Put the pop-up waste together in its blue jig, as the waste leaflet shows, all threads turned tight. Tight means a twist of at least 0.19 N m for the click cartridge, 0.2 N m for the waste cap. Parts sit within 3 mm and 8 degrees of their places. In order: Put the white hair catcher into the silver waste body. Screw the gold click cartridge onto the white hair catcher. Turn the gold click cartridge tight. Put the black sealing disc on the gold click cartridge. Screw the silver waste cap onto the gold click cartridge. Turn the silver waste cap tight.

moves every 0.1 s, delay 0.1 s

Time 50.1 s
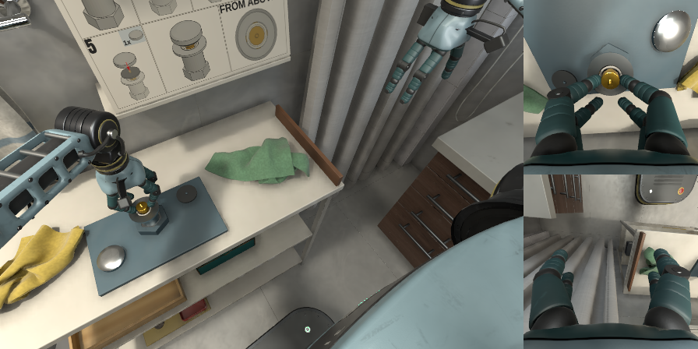C555 R581586368500600500418500443112t519434631i519566631m481566631r481434631e632564321 L433634327500600500411500455022t519518631i519480631m481481631r481518631e424563253

L500500498500497500500t500496498i500508497m500505498r500494498
L503500499500520500500t500486494i500522491m500518492r500481492
L507500501500543500500t500478490i500533483m500529484r500471483
L509499500500560500500t500476488i500536479m500528483r500472482
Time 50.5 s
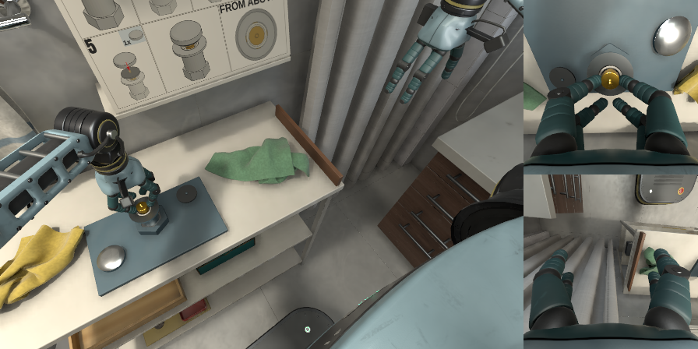C555 R581586368500600500418500443112t519434631i519566631m481566631r481434631e632564321 L434635327500600500409500459019t519517630i519482631m481492627r481507627e424563252

L511499499500568500500m500521487r500479487
L511499496501570500500t500478490i500535481m500520488r500480488
L510499494501571500500t500477489i500536480r500479487
L509499492500570500500i500536479m500521487r500479486
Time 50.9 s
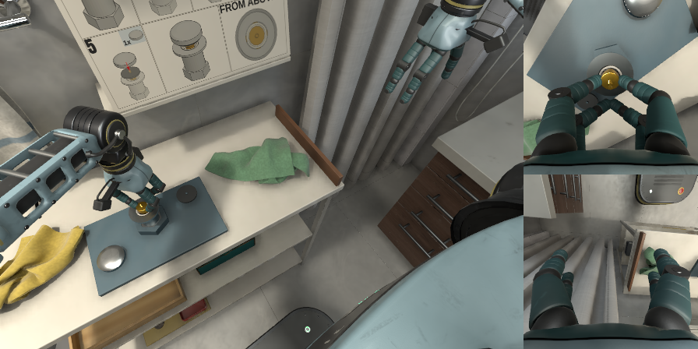C555 R581586368500600500418500443112t519434631i519566631m481566631r481434631e632564321 L437635328500600500406500534018t519516630i519482631m481494626r481505626e425564253

L508499490500570500500
L506499489500570500500e497497497
L503499488500571500500
L501499487500571500500
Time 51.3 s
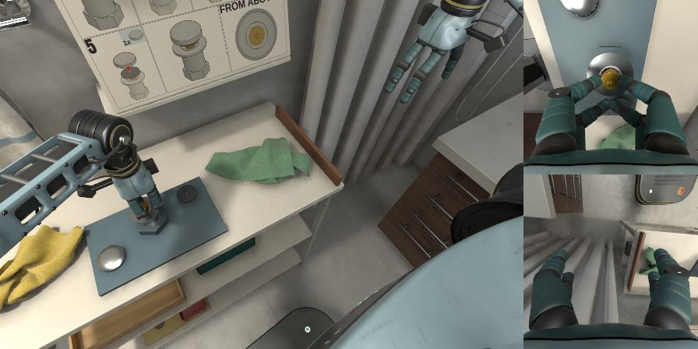C555 R581586368500600500418500443112t519434631i519566631m481566631r481434631e632564321 L440635325500600500460500592018t519516630i519482631m481494626r481505626e423564251

L499499487500571500500
L497500488500570500500
L495500488500570500500
L493500490500570500500
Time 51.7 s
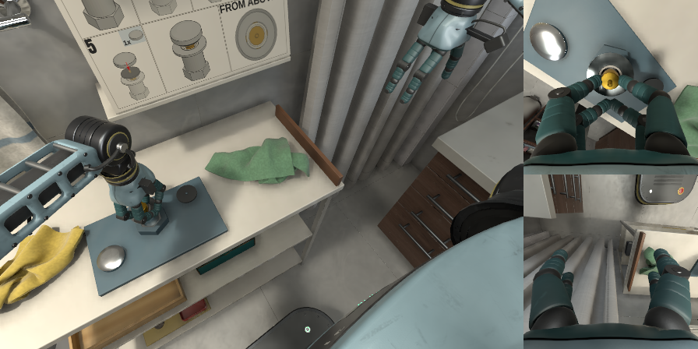C555 R581586368500600500418500443112t519434631i519566631m481566631r481434631e632564322 L440635321501600500540500592018t519516630i519482631m481494626r481505626e422563249

L491500491500570500500
L490500493500565500500
L490499495500558500500e498497497
L491499497500550500500
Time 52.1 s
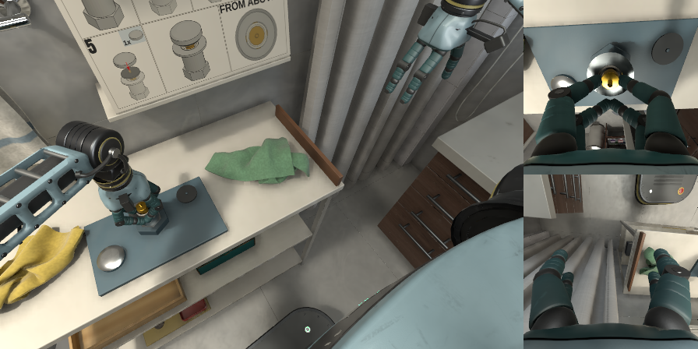C555 R581586368500600500418500443112t519434631i519566631m481566631r481434631e632564322 L437635319501600500593500537018t519516630i519482631m481494626r481505626e420564246

L492499498500544500500
L493500499500537500500
L494500500500531500500
L495499500500525500500
